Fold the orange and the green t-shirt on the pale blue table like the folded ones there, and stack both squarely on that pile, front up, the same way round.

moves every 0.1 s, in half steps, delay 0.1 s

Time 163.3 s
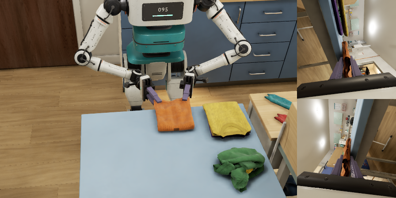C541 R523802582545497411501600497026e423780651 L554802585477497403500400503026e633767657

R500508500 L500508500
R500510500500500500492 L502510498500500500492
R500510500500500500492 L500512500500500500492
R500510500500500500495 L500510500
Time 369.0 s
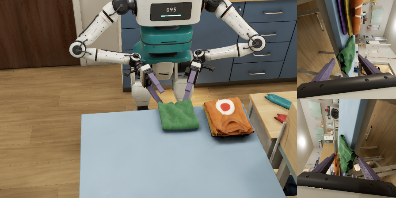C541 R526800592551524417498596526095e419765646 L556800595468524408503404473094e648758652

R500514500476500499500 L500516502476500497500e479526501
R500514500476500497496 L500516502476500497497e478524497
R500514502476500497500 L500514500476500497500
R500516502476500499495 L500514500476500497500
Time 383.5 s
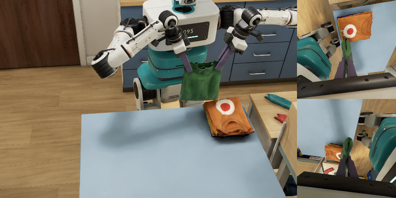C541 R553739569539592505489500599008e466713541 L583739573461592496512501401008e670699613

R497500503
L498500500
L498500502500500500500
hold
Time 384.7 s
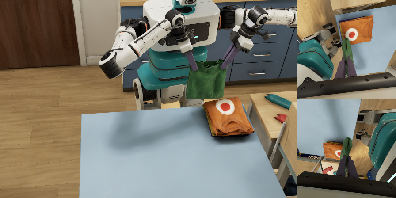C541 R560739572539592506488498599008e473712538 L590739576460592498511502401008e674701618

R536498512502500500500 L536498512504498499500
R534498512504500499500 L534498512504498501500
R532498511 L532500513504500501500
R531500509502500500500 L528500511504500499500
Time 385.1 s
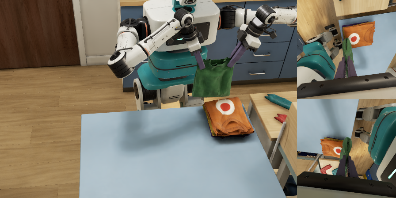C541 R568738575538592509488495599008e482710537 L598738578460592499512504401008e677704625

R528500511502500500500 L528500511504500499500
R526500510504500499500 L526500510
R525500508 L526500510504500501500
R525502508 L524502510e505502522
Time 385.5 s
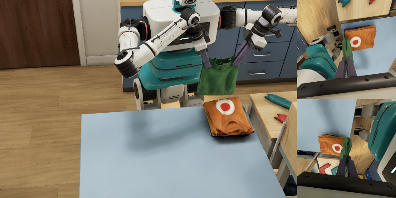C541 R574738577538592511488493599008e488709537 L604738581460592501512506401008e678706629

R524502510502500500500 L522502509504500499500e504500517
R521502509504500501500 L521502507504500499500e505502515
R519502506 L519502504
R517502506502500498500 L519502506504500501500
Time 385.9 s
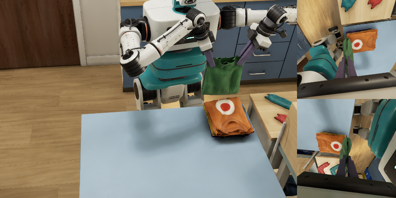C541 R579739579538592513488491599008e494709537 L609739582460592503512509401008e679706634

R515502506502500498500 L517502508
R509502504502500500500 L509502504
hold
hold
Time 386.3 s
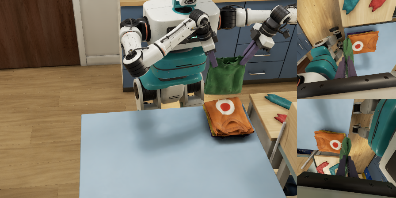C541 R582739580537592514488490599008e497709537 L612739584460591504512510401008e680707636

hold
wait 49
R500506498 L500506498502500500500
R501512496502498500500 L500512498
R501516494 L499516496502498500500
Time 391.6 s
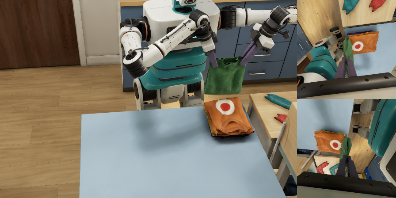C541 R582740580538592514488490599008e496709537 L612740583460591505512511401008e680707636

R500514492502498500500 L499516494
R500514490 L502514492502498500500
R500514490502500500500 L502512492
R501514488 L502514490502498498500
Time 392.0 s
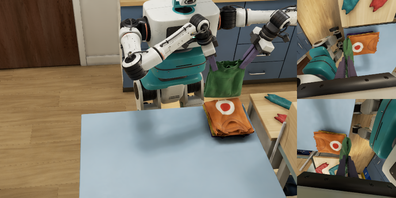C541 R582743578537591516486488598008e495712537 L612743582459591505514512402008e680709636

R501512486 L501514488
R502512484 L502512484
R502512482 L502512482
R502512482 L503512480
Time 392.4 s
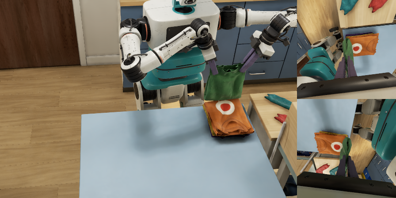C541 R582746574537591516486488598008e494715537 L612746579460591506514512402008e680709634

R502514482 L503512480
R503514480 L502514482
R503514480 L502514482
R502514482502500500500 L502514482502502500500
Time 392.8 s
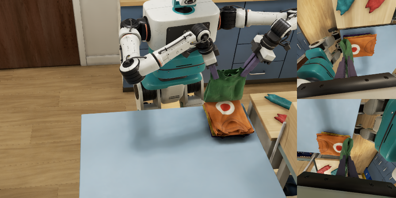C541 R583749570537591516486488598008e493717537 L613749575460592506514512402008e679710631

R502514482 L502514482
R502514482 L503514480502500500500
R502514482 L503514480
R503514480 L503516480
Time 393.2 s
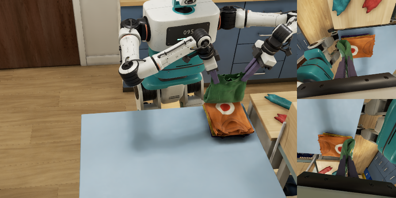C541 R583753566537591517486487598008e492719536 L613752570460591507513514402008e679711628

R502514482502502500500 L502514482
R500510490 L501508488
hold
L500500502502500500500
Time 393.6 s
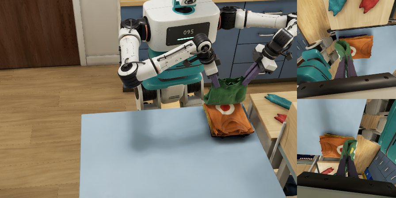C541 R584755563537591518487486598008e491721537 L613755567460591507513513402008e678712625

hold
hold
hold
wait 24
R503508488 L503508488
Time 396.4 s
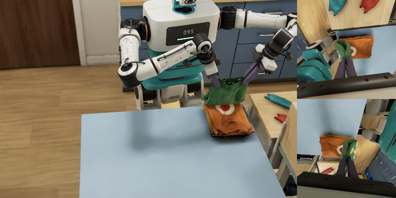C541 R584755563537591518487486598008e491721536 L613755567460591507513514402008e678712625

R503516478 L503518478
R504520474 L502522474
R503520476 L502520474500502500500e494500482
R503520476 L503518476e495496487
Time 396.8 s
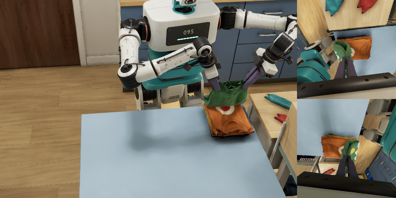C541 R584758560537591518487486598008e490723537 L614758563459591508513514402008e677713622

R501520478 L503518476e495500487
R501518478 L503520478e495506487
R503518478 L503520480
R503520478 L503518478
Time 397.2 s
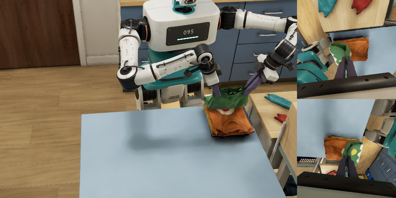C541 R585762555537591518487486598008e490726537 L615762558459591508512514402008e676713619

R503520478 L503518478
R503518480e494502501 L501520480
R503518480 L500520482
R502518482 L502518482
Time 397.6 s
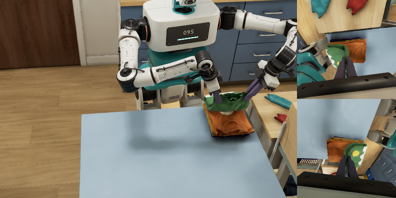C541 R586766550537591518487486598008e489727537 L615767554459591508512514402008e674714616

R502518482 L502518482
R502518482 L502518482
R502518484 L502518484
R500510490 L502510490
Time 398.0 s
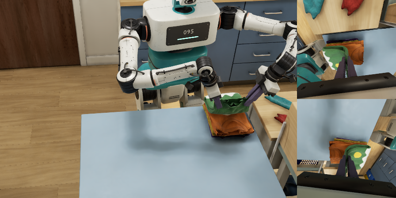C541 R586771546537591518487486598008e489729537 L616771550459591508512514402008e673716613

hold
hold
R500500500 L500500500
hold
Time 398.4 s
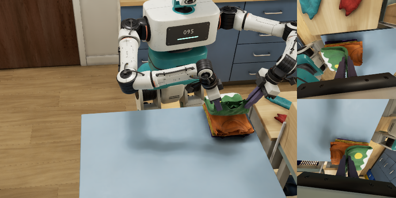C541 R586772545537591518487486598008e489730537 L616772548460591508512514402008e673716612

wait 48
R501508494 L501508496
R503516488 L500516490
R501520488 L501520486
R501520488 L501520486
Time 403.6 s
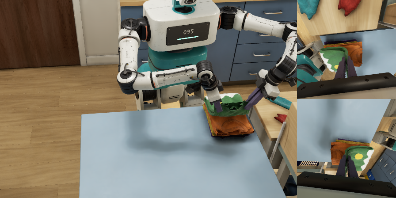C541 R586774543537591518487486598008e489730537 L616774547459591508512514402008e672717611

R501520486 L501520488
R503518488 L500518490
R502512492 L502510492
hold
